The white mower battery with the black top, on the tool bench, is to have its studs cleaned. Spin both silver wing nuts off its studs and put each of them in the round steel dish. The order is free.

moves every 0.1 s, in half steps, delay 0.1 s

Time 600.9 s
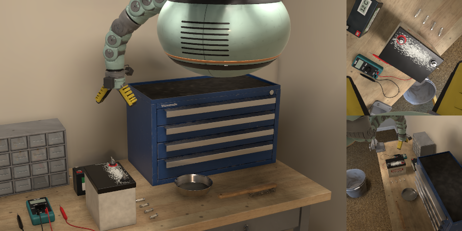C517 R448614662499600500594501466087e474531653

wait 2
R501502504502498500500
R500504508503494497500
R501504512507490496500
R500506516509488496500
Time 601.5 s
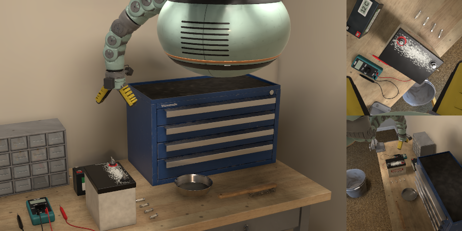C517 R448615662500600501595500468087e474532652

R500508518511484493500
R499510523515480492500
R497512523516476490500
R498512525516474488500
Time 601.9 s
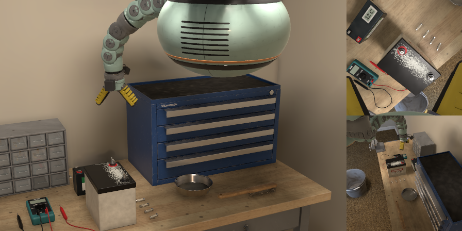C517 R448616666504599510598498479087e472534651

R495512524518472488500
R491512523520470489500
R488514517520468487500
R487512513520468487500
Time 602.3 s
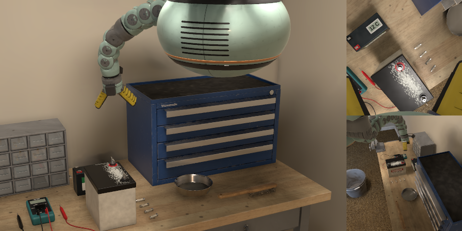C517 R447619672509597524600491499087e470541648

R481512506520466487500
R480510501518466490500
R478510493516470490500
R474508487515470492500
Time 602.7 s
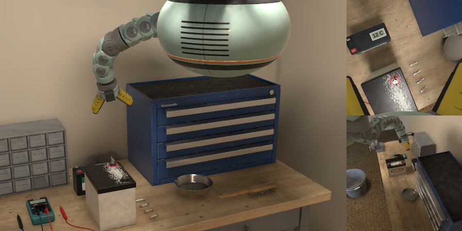C517 R443621673510591539596480521087e469549642

R474508477513472495500
R477508471511474495500e508538473
R476508460507474496500e514540472
R482508457505476497500e516538470
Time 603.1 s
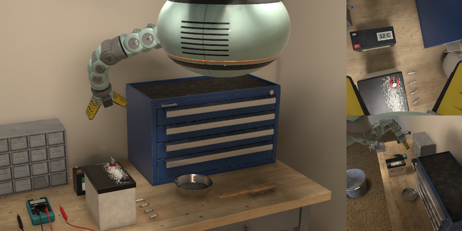C517 R438623669506587550588472538087e470557636

R484506450502480500500e517536467
R491506445500482500500e523534468
R495500444498484500500e523530468
R503500442494488499500
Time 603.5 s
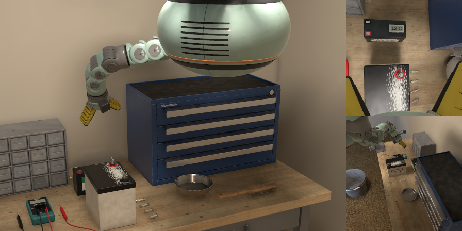C517 R435624658499586552581471551087e474565629

R507498443492490500500
R512496444490494502500
R516492447486496503500
R520492452484500502500
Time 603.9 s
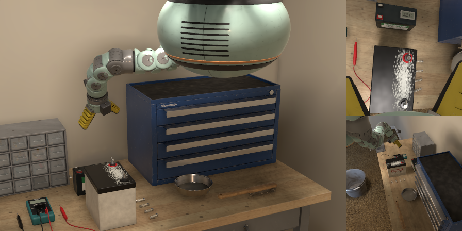C517 R436623646494588547577474558087e480570622

R525490457484502500500
R526490461484504500500
R527490467481506498500e522496487
R528488471481508498500e518490490
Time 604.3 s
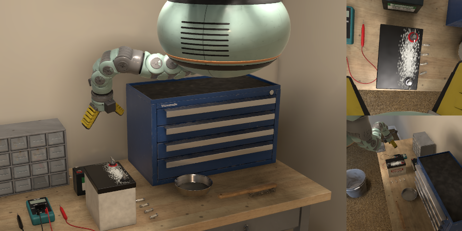C517 R441621636493593535578483561087e486572617

R529488475479510499500e517490492
R532492478479510499500
R529492483481510496500
R527492483481510496500
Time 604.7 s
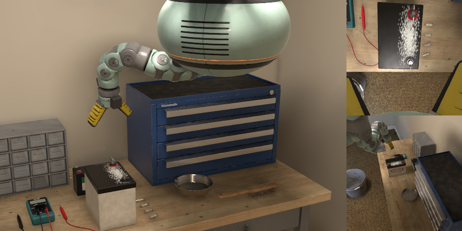C517 R448618631495598521581492558087e491571614

R526494488483510498500
R524496490485508497500
R519494494487508497500
R517496494489508496500
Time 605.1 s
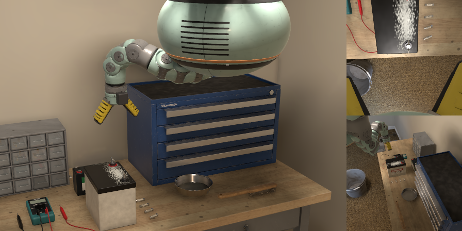C517 R453617628498600508585498553087e493570613

R515498494491506498500
R511500495493504497500
R507500496495502497500
Re502488501
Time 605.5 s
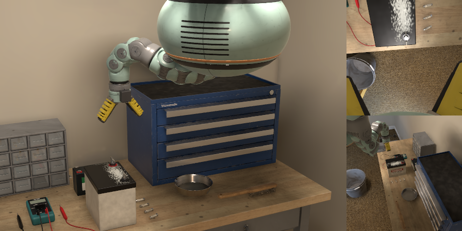C517 R456616627499600501587500549087e495570613

hold
hold
hold
hold
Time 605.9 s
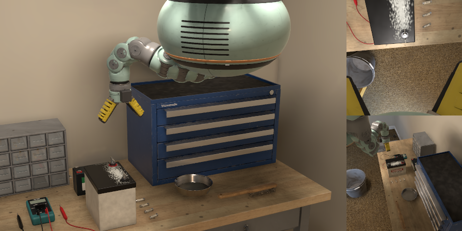C517 R457616626500600500587500549087e495569613

R500504500e500504500
R500512500e500512500
R500524500e500526500
R498536500e499536502
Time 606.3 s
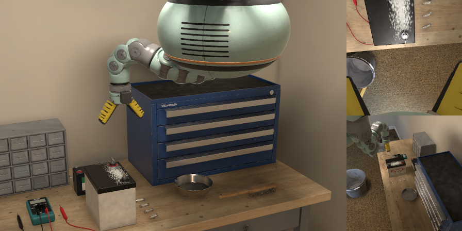C517 R457618626500600500587500549087e495570613

R500546500e500546500
R500554500e502552501
R500560500e502556501
R500552500e500550502
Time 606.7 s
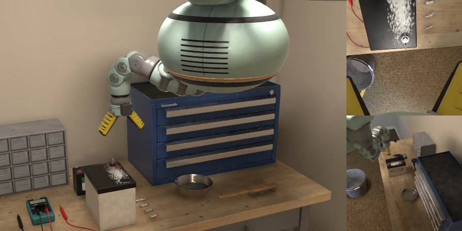C517 R457629626500600500587499548087e495579613

R500546500e502546500
R498544500e500548500
R500544500e500546500
R500540500e500540500
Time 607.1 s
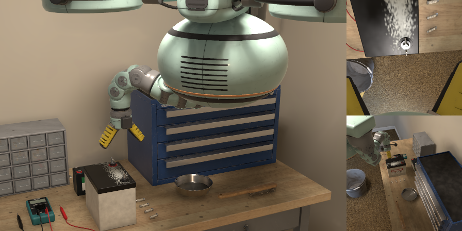C517 R457639626500600500587500549087e495590613

R500542500e500542500
R500546500e500546500
R500546500e500546500
R500544500e500544500
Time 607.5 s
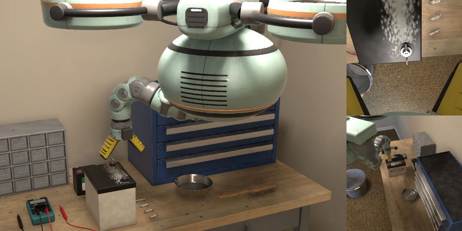C517 R457649626500600500587500549087e495599613

R500544500e500544500
R500542500e500544500
R500536500e500542498
R500524500
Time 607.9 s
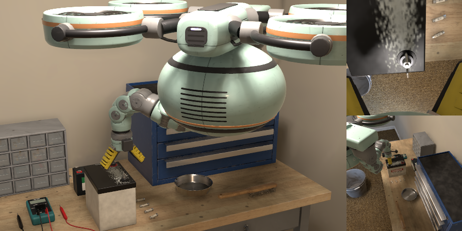C517 R457658626500600500587500548087e495609613

R500512500
hold
hold
hold
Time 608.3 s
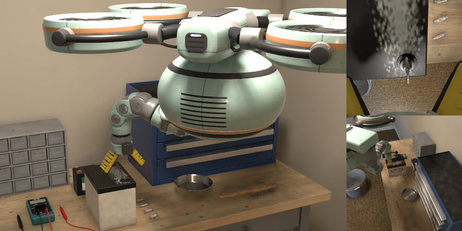C517 R457660626500600500587500548087e495612613

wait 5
Re498504499
hold
hold
R502506500500500500460
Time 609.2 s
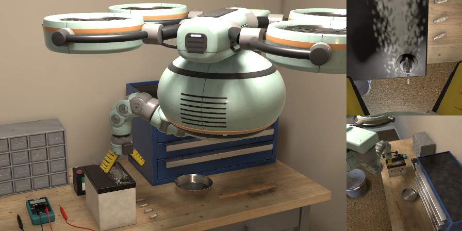C517 R457660626500600500587500549087e495613613

R506512499500500500460
R506518501498500500460
R504522499
R502518500500502502460
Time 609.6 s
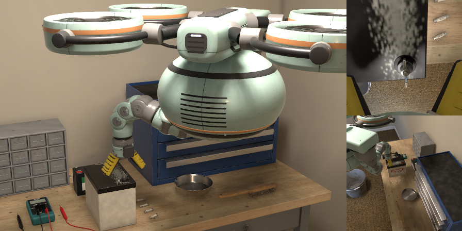C517 R458663626500600500587500549082e496614613

R501512498500502502460
R502506500500500500460
R500502500500500498460
R500500500500500500460
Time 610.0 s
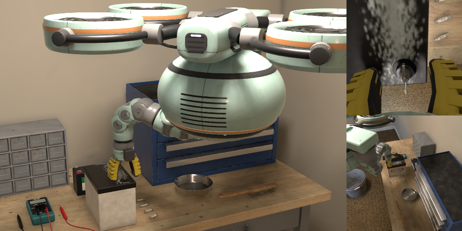C517 R458665626500600500588500548051e497616613

R500500500500500500460
R502500500500500500462
R500500500
hold
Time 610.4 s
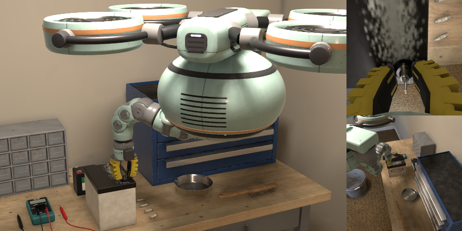C517 R458665626500600500588500548016e496616613

hold
hold
R500500500500492500500
R500502500500452500500
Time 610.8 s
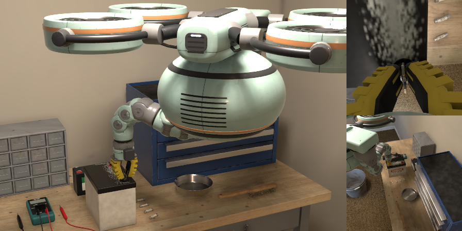C517 R458665626500600500588500548006e497616613

R500502500498408500500
R500502500498386500500
R500502500500382500500
R500502500500382500500
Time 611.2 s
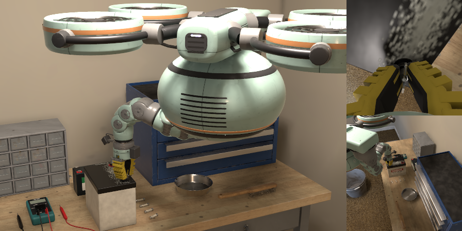C517 R458665626500600499540501591005e497615613

R500502500500382500500
R500502500500382500500
R500502500500382500500
R500502500500384498500
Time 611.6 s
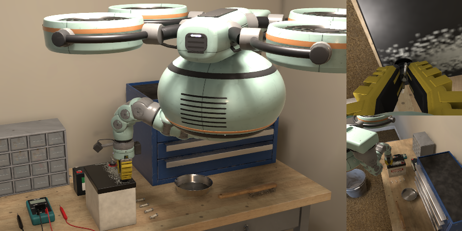C517 R458665626500600500456500590005e497615613

R500502500500384498500
R500502500498382500500e500508498
R500502500498382500500
R500502500500384500500
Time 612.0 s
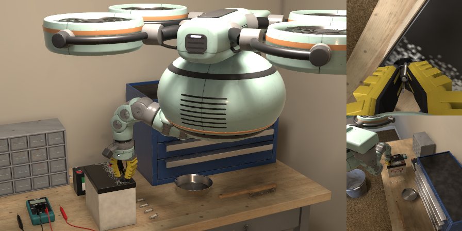C517 R458665626500600499403500525005e496615613

R500502500500384500500
R500502500500384500500
R500502500500388500540
R500502500498416500540
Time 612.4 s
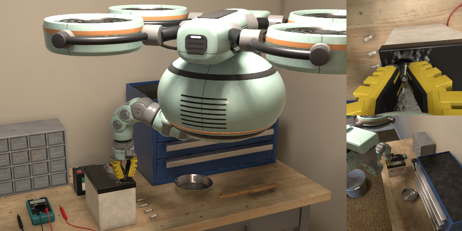C517 R458665626500600501417501444005e496615613

R500502500498450500540
R500502500500478500540
R500502500500494500540
R498500500500500500531
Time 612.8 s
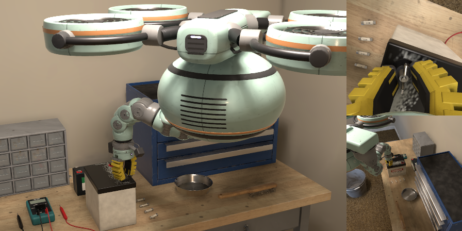C517 R458665626500600500440500420021e496615613

hold
R500500500
Re498508500
hold
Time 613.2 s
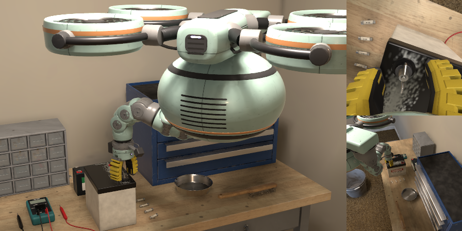C517 R458665626500600500440500420048e496615613

hold
hold
R500500500500548500500
R500500500502598501500
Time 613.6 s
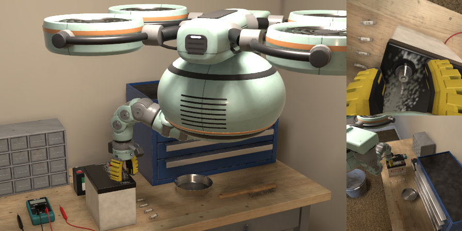C517 R458665626500600500437500422048e496616613

R500500500502618501500
R500500500500618500500
R500500502500618500500
R500500500500618500500
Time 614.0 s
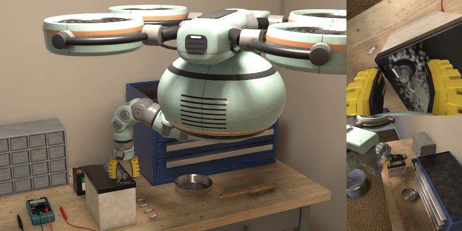C517 R458665626500600500400500496048e496616613

R500500500500618500500
R500500500500618500500
R500500500502618500500
R500502500502618500500
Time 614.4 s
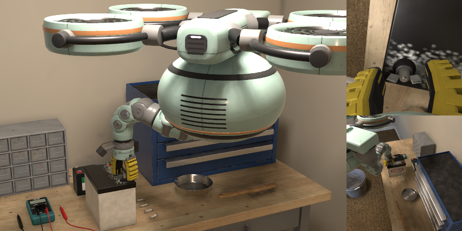C517 R458665626500600500433500574048e496616613

R498500500500618500500
R500500500500618500500
R500500500500618500500
R500500500500618500500
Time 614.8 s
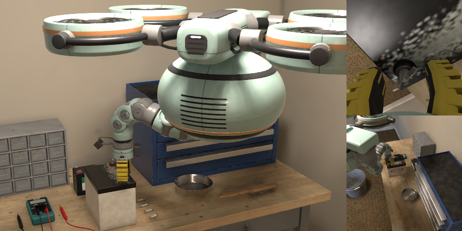C517 R458665626500600500513500599048e496616613

R500500500500618500500
R500500500502618500500
R500502500502618500500
R500500500500618500500
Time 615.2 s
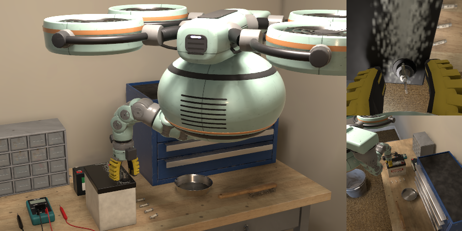C517 R458665626500600500584500554048e496616613

R500500500500618500500
R500500500500618500500
R500500500502618500500
R500500500502620500500
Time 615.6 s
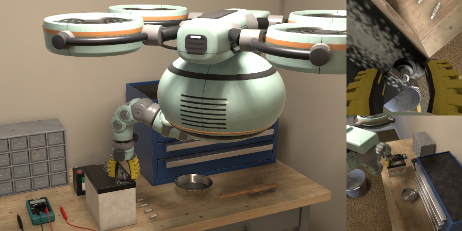C517 R458665626500600499596500470048e496616613

R500500500502620501500
R500500500500618502500
R500502500500618500500
R500502500500612500473
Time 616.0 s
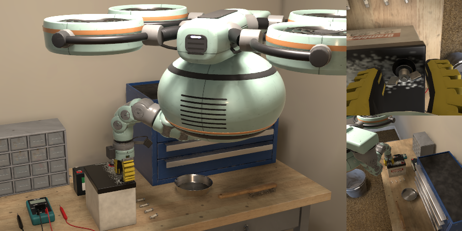C517 R458665626499600500538500408048e497616613

R500500500500582500500
R500500500500550500460
R500500500500522500460
R500500500500506500460
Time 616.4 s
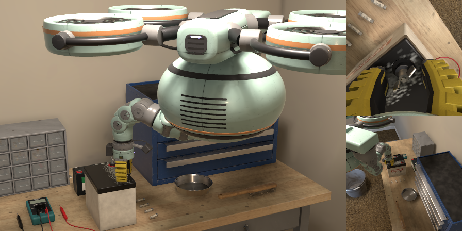C517 R458665626500600500486500401038e496616613

R500500500500500500466
hold
hold
hold
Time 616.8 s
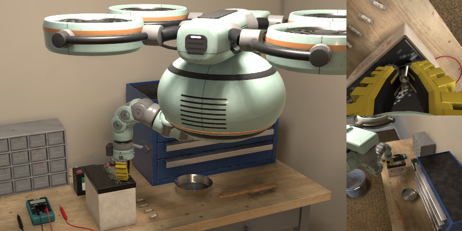C517 R458665626500600500485500401008e496616613

hold
R500500500500492500500
R500500500500452500500
R500502500500408500500
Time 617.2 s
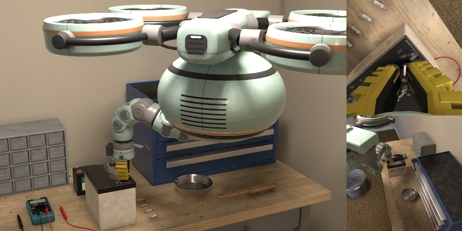C517 R458665626500600500492500400005e496616613

R500502500500386500500
R500502500500382500500
R500502500500382500500
R500502500498382500500
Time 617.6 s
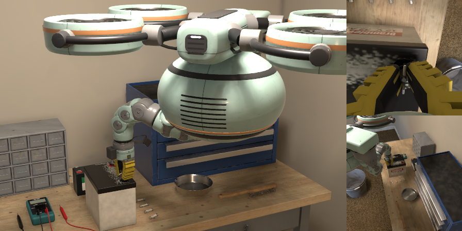C517 R458665626500600500567501426005e497616612

R498502500498382500500
R498502500500382500500
R498502500500382500500
R498502500500382500500
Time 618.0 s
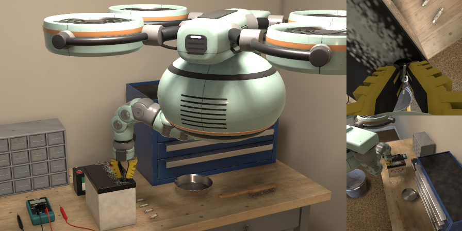C517 R458665626500600500600500504005e497616613

R498502500498382500500
R498500500498382500500
R498500500500380500500
R498502500500380500500
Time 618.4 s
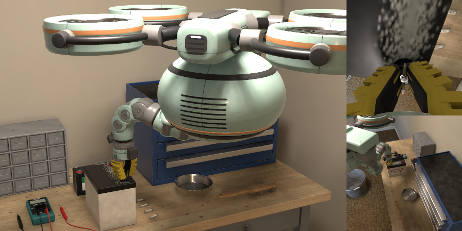C517 R458665626500600499562500579005e496616613

R498502500500382500500
R498502499500382500500
R498500499500382500500
R498500499498382500500
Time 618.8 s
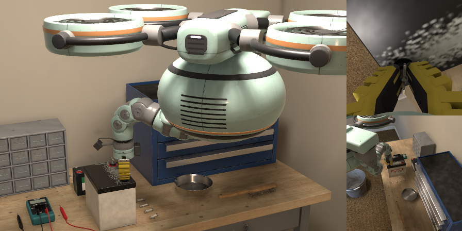C517 R458665626500600500479500598005e496616613

R498502499498382500500
R500502498498382500500
R500502498500380500500
R500502498500380500500
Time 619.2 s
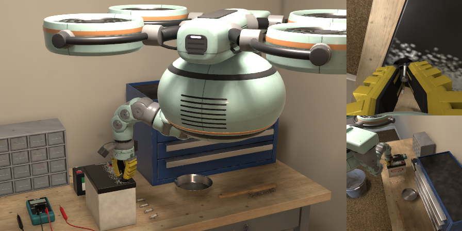C517 R458665626500600500412500548005e496615613

R500502498500382498500
R500502498500382498500
R500500500498382500500
R500500500498386500540
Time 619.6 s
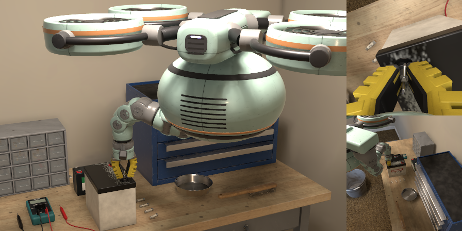C517 R458665626500600501407501463005e496614613

R500502500500416500540
R500502500500450500540
R500502500500478500540
R498498500500494500532
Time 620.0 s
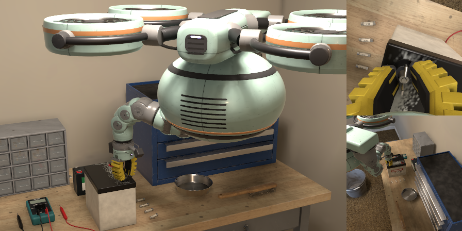C517 R458665626500600500439500421020e497614613

hold
Re496520499
hold
hold
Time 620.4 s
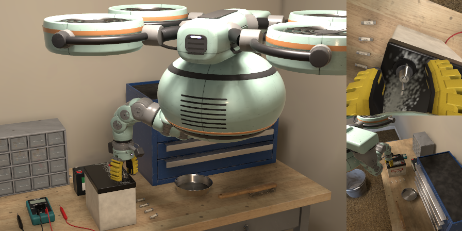C517 R458665626500600501440500420048e496615613

hold
hold
hold
R500500500500548500500
R500500500500596500500
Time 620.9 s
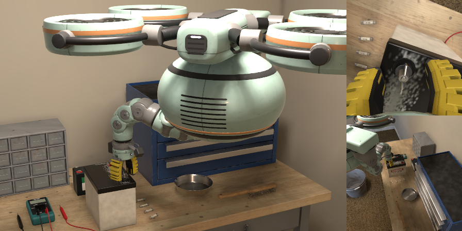C517 R458665626500600500440500420048e496616613

R500500500500616500500
R500500500502618500500
R500500500502618500500
R500500500502618501500
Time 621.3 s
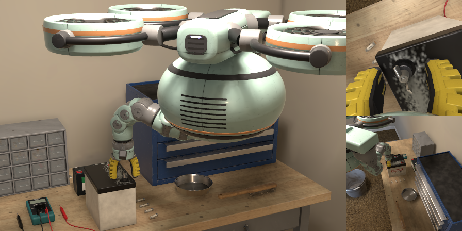C517 R458665626500600500401500485048e496616613

R500502500500618502500
R500502500500618500500
R500500502500620500500
R500500500500620500500
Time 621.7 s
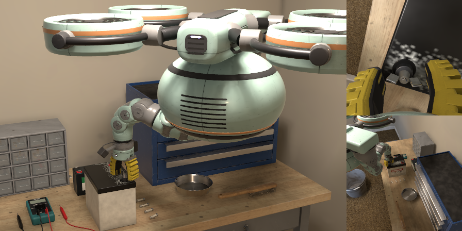C517 R458665626500600500425500566048e496616613

R500500500500618500500
R500500500500618500500
R500500500502618500500
R500500500502618500500
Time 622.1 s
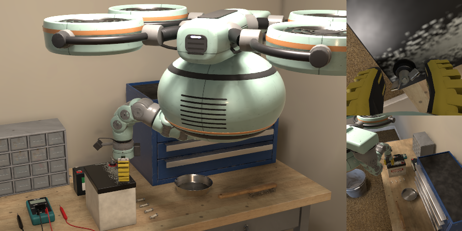C517 R458665626500600500503500600048e496616613

R500500500500618500500
R500500500500618500500
R500500500500618500500
R500500500500618500500
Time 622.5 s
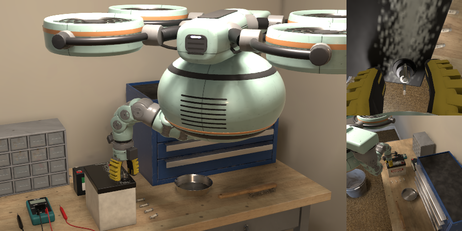C517 R458665626500600500578500562048e496616613

R500502500500618500500
R500500500502618500500
R500500500502618500500
R500500500502618501500
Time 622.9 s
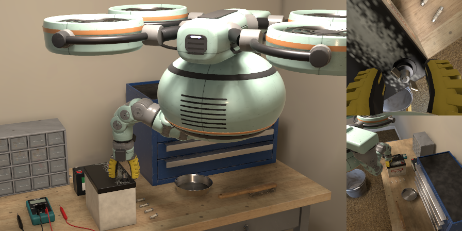C517 R458665626500600500598500481048e496616613

R500500500500618502500
R500500500500618500500
R500502500500618500500
R500500500500612500473
